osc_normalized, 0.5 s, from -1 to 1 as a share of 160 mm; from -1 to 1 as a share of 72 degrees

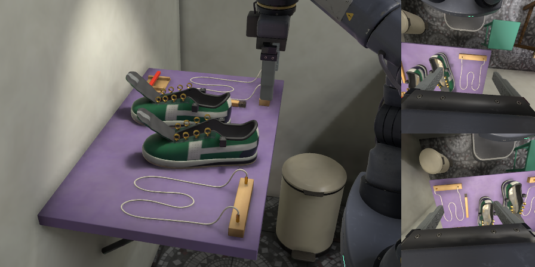R 400 -323 292, 0 0 -100, 0 100 0, 110. L 372 61 290, 0 0 -100, 0 100 0, 110. Base. Camera 331 813 645, 18 -82 -54, -98 -22 0

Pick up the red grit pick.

[-0.013, 0.017, 0.010, 0.000, 0.000, 0.000, -1.00, -0.013, 0.017, 0.006, 0.000, 0.000, 0.000, -1.00, 0.121, -0.097, 0.000]
